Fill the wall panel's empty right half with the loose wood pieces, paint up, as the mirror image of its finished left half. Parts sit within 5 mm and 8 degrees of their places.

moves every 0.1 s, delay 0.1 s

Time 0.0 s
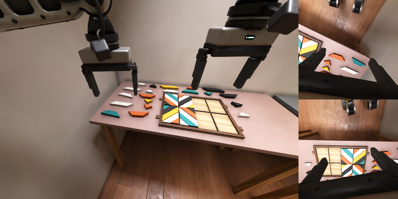C537 R542537313500600500400500495110e602494274 L471548320500600500400500495110e406505291 E497537

hold
B501500498
B502500492
B504500484
B506500475
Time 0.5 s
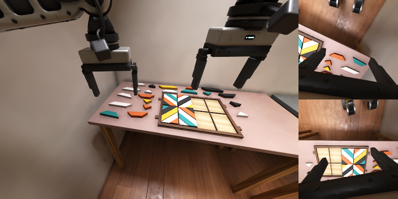C537 R542537313500600500400500495110e601494275 L471548320500600500400500495110e406505290 E497537

B508500467
R501500500 B510500460
L501500500 B511499453
B513499446
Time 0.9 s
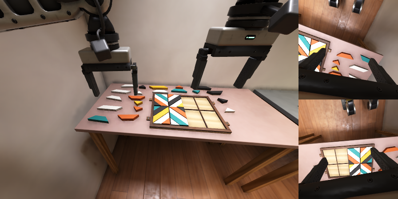C537 R542537313500600500400500495110e601494275 L471548320500600500400500495110e405505288 E497537

B514499440
B516499435
B517499431
R501500500 L501500501 B518499427
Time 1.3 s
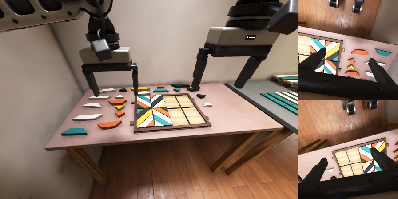C537 R542537313500600500400500495110e602494274 L471548320500600500400500495110e407505291 E497537

B518499423
B519499421
B520498420
B520498419
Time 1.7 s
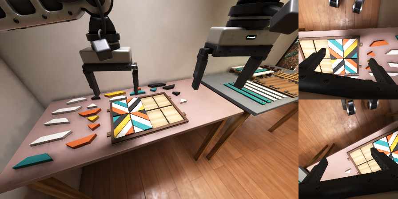C537 R542537313500600500400500495110e602494274 L471548321500600500400500495110e407505291 E497537

B519498419
B519499420
B519499422
B518499424
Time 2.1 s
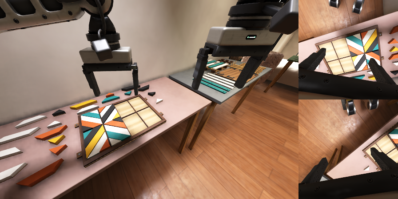C537 R542537313500600500400500495110e602494274 L471548321500600500400500495110e407505291 E497537

B518499427
B517499432
B515499437
B513499443
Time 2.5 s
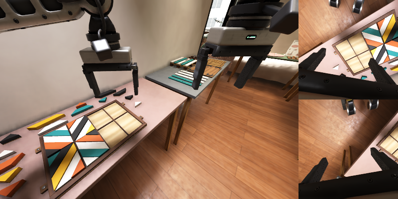C537 R542537313500600500400500495110e602494274 L471548321500600500400500495110e407505291 E497537

L500500499 B512499449
B511500455
R499500500 L499500500 B510500462
R499500500 B507500470
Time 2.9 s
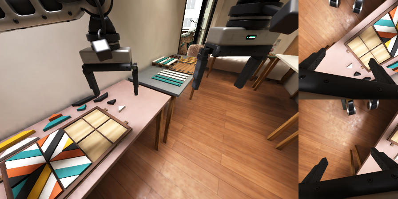C537 R542537313500600500400500495110e601494275 L471548320500600500400500494110e406505289 E497537

B505500479
B503500487
R499500500 L499500500
B502500503
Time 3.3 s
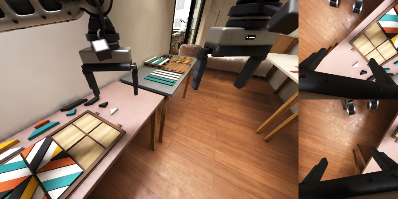C537 R542538313500600500400500495110e602494274 L471548320500600500400500494110e406505291 E497537

B505500514
B509500525
R499500501 L499501500 B513500536
R499500501 B516501545
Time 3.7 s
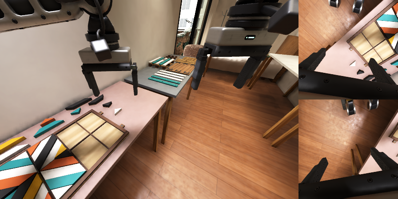C537 R542537313500600500400500495110e602494272 L471548320500600500400500494110e407505291 E497537

L499500500 B519501553
B522501561
B524501567
R499500501 B526502572
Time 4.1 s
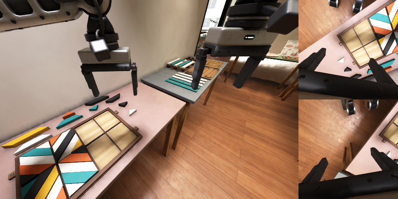C537 R542537313500600500400500495110e603494270 L471548320500600500400500494110e408506292 E497537

B527502575
R499500500 L499500500 B527502577
B527502578
B527502577
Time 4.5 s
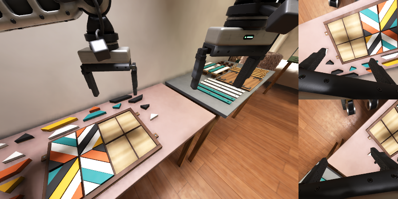C537 R542538313500600500400500495110e603494270 L471548320500600500400500494110e408506292 E497537

B526502574
B524502569
B522501563
B520501557
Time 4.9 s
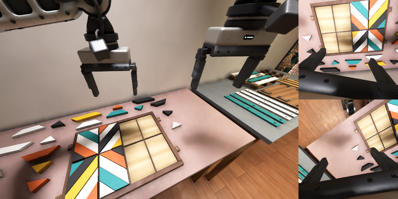C537 R542537313500600500400500495110e601494274 L471548320500600500400500495110e406506290 E497537

L501500500 B517501549
B514501540
R501500499 B511500530
B507500519
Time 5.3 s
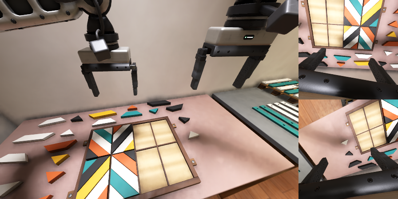C537 R542537313500600500400500495110e602494273 L471548320500600500400500495110e407506291 E497537

L501500500 B503500508
hold
hold
L501500500
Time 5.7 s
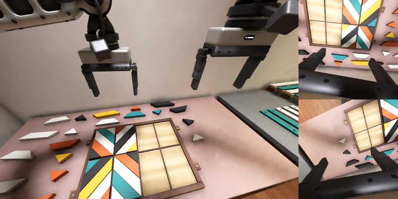C537 R542538313500600500400500495110e601494275 L471548320500600500400500495110e406506291 E497537

R500500500
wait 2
E502505
E510525
E520550
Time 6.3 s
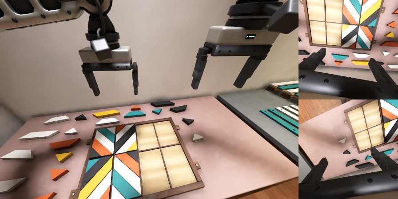C539 R543537313500600500400500496110e602494273 L472547321500600500400500496110e407505292 E497539

E527567
E526563
E517541
hold
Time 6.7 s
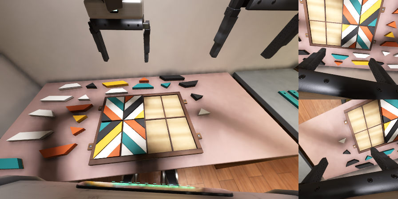C552 R550533310500600500400500506110e605490265 L481543325500600500400500505110e413501302 E503553

hold
hold
hold
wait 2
R502507501500504500460 L494500501500497500460
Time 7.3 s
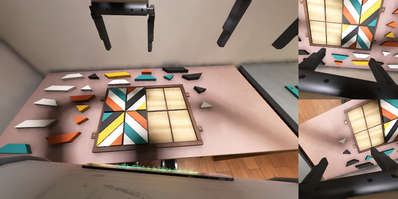C555 R552533309500600500400500507110e606489264 L482543325500600500400500507110e414501304 E504555

R505515502500509500460 L486500502500494500460
R510527503500517500460 L472500504500488500460
R514537504500525500475 L460500506500482500475
R518547505500533500500e512515496 L448502508500477500500
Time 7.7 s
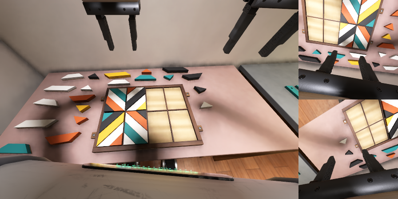C555 R555541311500600500404500527050e609494263 L473543327500600500400500493045e405502300 E504555

R521553506500539500500e514521497 L439506510500473500500
R522557506500541500500e516531501 L435514511500472500500
R523559507500542500500e516535501 L435523510500471501500
R522558507501540500500e513535501 L435532510500471501500
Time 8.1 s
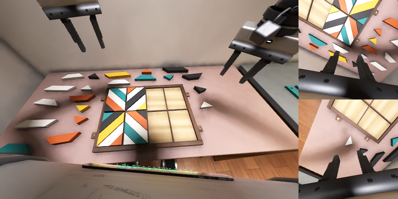C555 R563562313500600499429500570046e614502263 L450546331501600500409501459045e391507291 E504555

R520555506501536500500e510532501 L434538510500471500500
R516549505500529500500e507529502 L434543510500471500500
R512541503500521499500 L435547510500472501500
R507529502501512499500 L435549511500472501500
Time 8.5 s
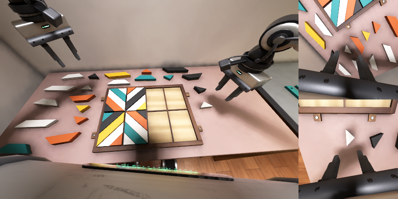C555 R571586315500600499475501597046e619516263 L421562335501600500436501423045e378518278 E504555

R502518501501505500500 L435548511500471500500
R500509500500502500500 L438546510500472500500
R500503500 L443543509500475501500
L455538508501481501500e500505500
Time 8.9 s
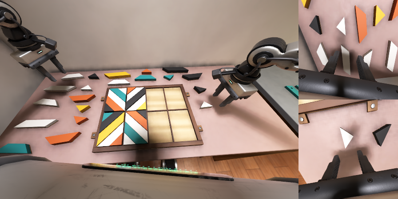C555 R573596316500600500487500599046e619520264 L393583339501600499474499403045e373527270 E504555

L468532506501486500500
L483521505501492500500
L493514502500497501500
L499506501
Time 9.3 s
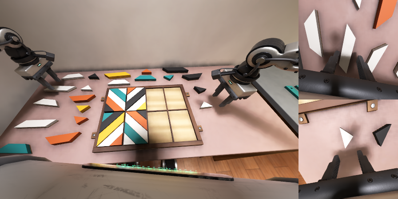C555 R573596316500600500487500599046e619520265 L378598341500600500497500400045e373529271 E504555

hold
hold
hold
L500500500
L500504501
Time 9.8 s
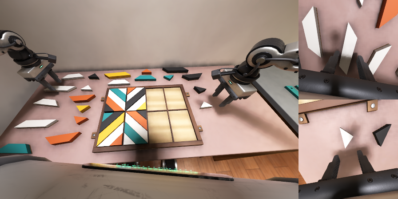C555 R573596316500600500487500599046e619520265 L377599342500600500497500400045e373530271 E504555

L500511502500499499500
L500514502
L500512501
L500506500
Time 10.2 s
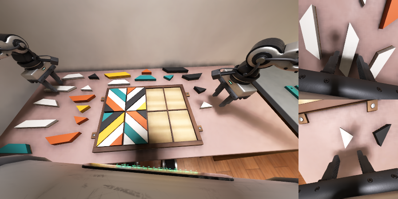C555 R573596316500600500487500599046e619520265 L377603342500600500498500400045e374530273 E504555

hold
L500501500
L500501500501500500460
L500500500500500500460
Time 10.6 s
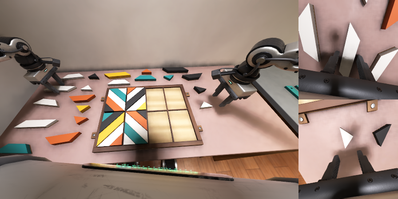C555 R573596316500600500487500599046e619520265 L377605342500600500498500400045e374531273 E504555

L500499499500500500467
hold
hold
hold
